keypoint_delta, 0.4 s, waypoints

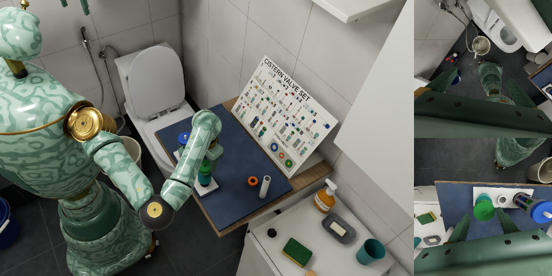R 3 945 623, -1 100 1, -72 -1 70, 59. L -528 723 1227, 0 100 0, 87 0 -50, 110. Base. Camera 1115, 1 79 61, 100 -1 0

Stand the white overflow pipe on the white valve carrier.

R564482487499499515504499486 L500500500 B500500500
